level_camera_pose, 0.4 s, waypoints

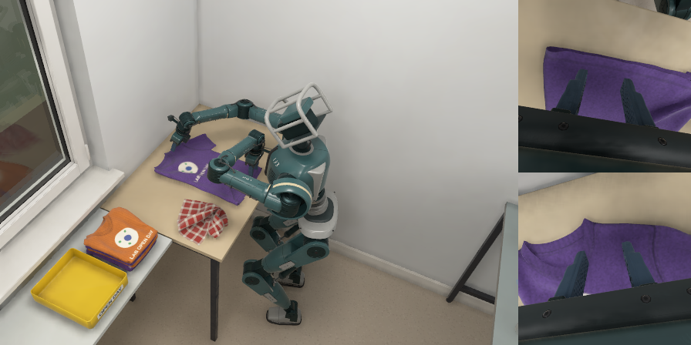R -297 1588 1763, -31 94 16, 43 -2 90, 44. L 89 1588 1617, 0 100 0, -42 0 -91, 44. Base. Camera 1649, 5 70 71, 100 -7 0
R426897691469594516543498590044 L522897654500600500458500409044 B500500500

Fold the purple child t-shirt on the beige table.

R422908694474596513542499591044 L523908655500600499458499409044
